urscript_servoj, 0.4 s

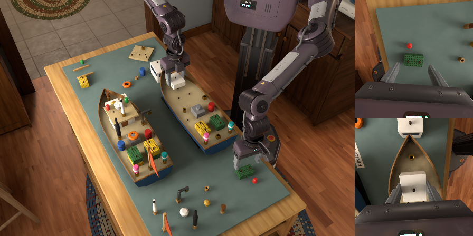R joints 101 62 -116 124 -73 -5 98, 372 -246 117, 0 0 -100, -79 61 0, 55. L joints 90 6 -125 41 -65 26 -6, 638 144 81, 0 -1 -100, 69 -73 0, 72. Torso joints 823. Base. Camera 1394 213 1135, -61 -27 -75, -39 92 -1
servoj([1.7592, 1.0744, -2.0332, 2.1654, -1.2711, -0.0939, 1.7109]) # right
rq_move(127) # right
servoj([1.5773, 0.1057, -2.1758, 0.7242, -1.1380, 0.4453, -0.0965]) # left
rq_move(87) # left
set_torso([0.823])
set_base([0.000, 0.000, 0.0000])

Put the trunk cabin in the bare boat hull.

servoj([1.7255, 1.0708, -2.0456, 2.1490, -1.2413, -0.1245, 1.6944]) # right
rq_move(146) # right
